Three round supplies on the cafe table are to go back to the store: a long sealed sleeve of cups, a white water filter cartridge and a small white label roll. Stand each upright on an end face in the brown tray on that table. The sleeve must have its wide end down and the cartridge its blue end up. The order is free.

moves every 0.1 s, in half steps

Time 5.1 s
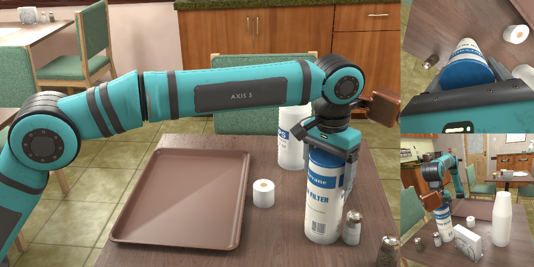C529 R560637430500600500437500578090

R496496501500500500500
R498492500
R498474500500500500492
R498452500
R496430499
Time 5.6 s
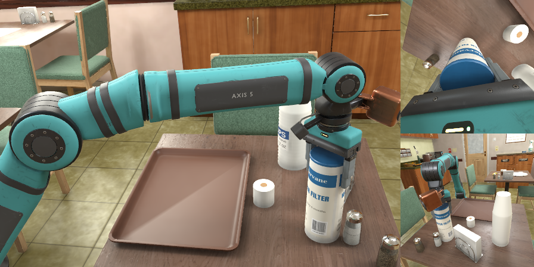C529 R560635430500600500437500578080

R494424499
R496438499
R498460500
hold
hold
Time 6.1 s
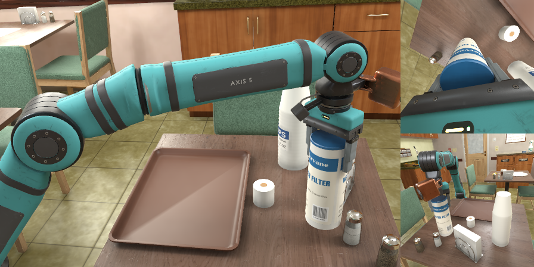C529 R560626430500600500437500578080

hold
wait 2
R476492502
R450492507
R419490511
R393486513
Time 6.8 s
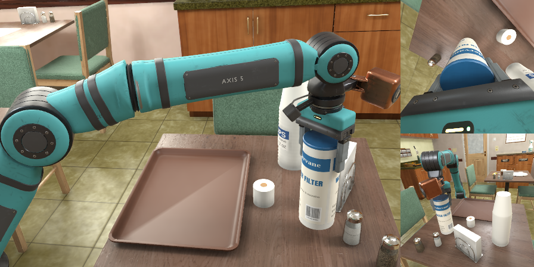C529 R554626431500600500437500578080

R375488515
R365490516
R359492517
R357494518
R357496518
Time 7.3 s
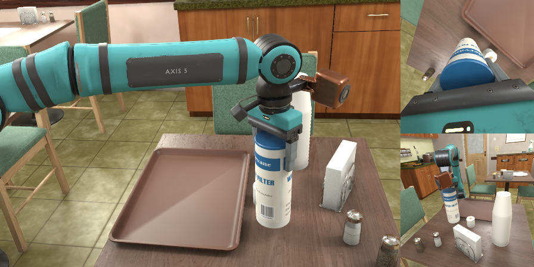C529 R528626434500600500437500578080

R357496518
R357498516
R357500516
R359504517
R363508517
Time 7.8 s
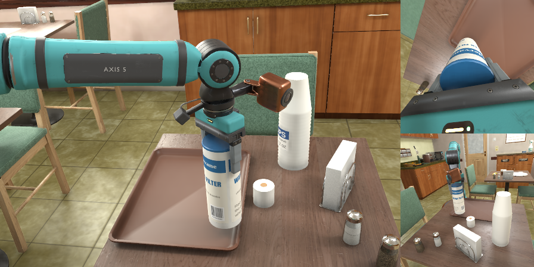C529 R499627437500600500437500578080

R377512514
R393516513
R422524508
R448528507
R472526503
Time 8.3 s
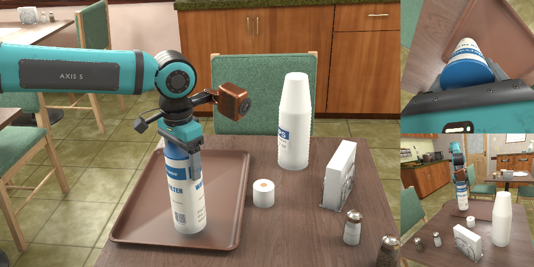C529 R480632439500600500437500578080

R486518502
R494508499
hold
hold
hold
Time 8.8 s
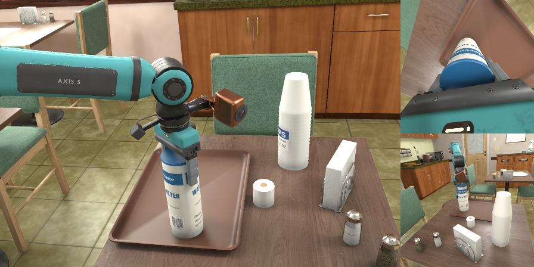C529 R478636440500600500437500578080

R498500500500500500530
hold
R498498500
R498496500
R498494500
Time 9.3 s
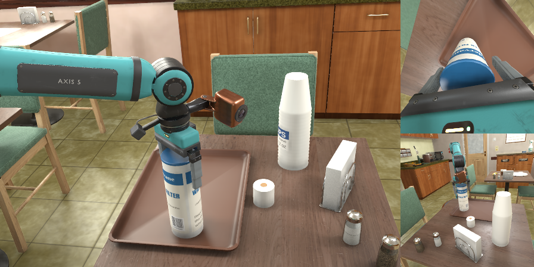C529 R478636440500600500437500578110

R498490500
R498476500
R498456500
R500426502
R511410504500504500500
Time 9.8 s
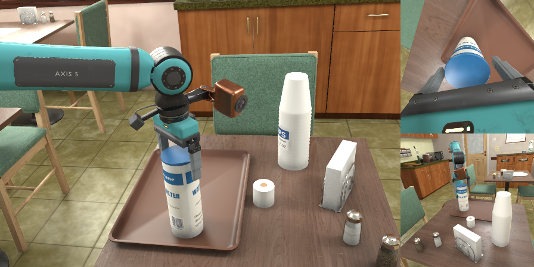C529 R478628440500600500437500578110

R540436517500510500500
R573478532500518500482
R597522543500526500500
R606550548500532500500
R604562546500536500500
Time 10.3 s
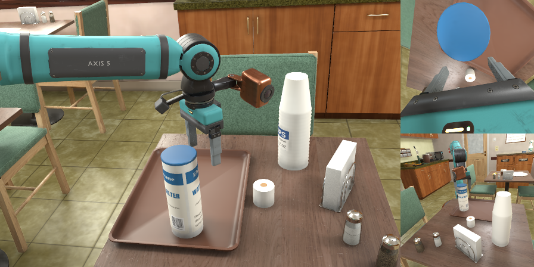C529 R492626446500600500448500585092

R602568545500536500500
R602572545500536500500
R599574543500536500500
R597576543500534498500
R593576542502532498500
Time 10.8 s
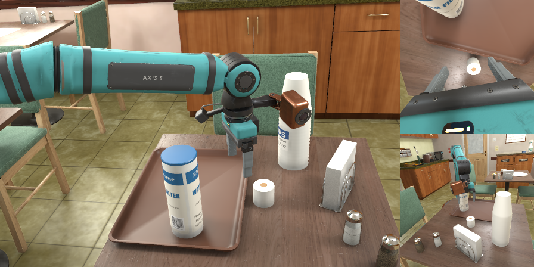C529 R515642456499600500473500596092

R586576539502528498500
R575572533500520498500
R558564526500512498500
R540554519
R522534510
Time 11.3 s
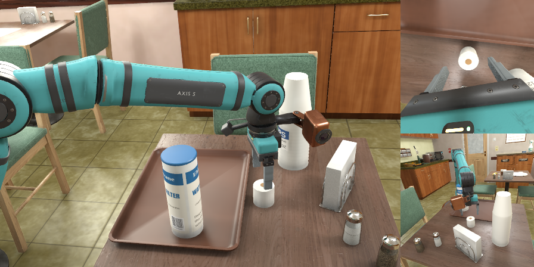C529 R528656462500600500484500599092

hold
hold
R498498500
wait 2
R498524502
R496550503
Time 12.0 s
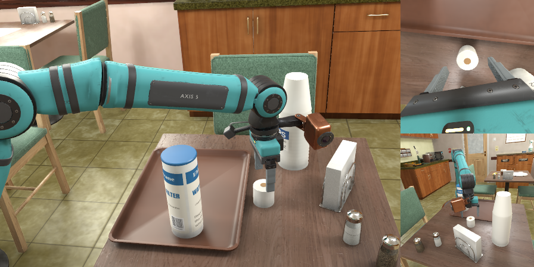C529 R529658462500600500484500599092

R496572503
R498574502
R498564500
R498548500
R498528498
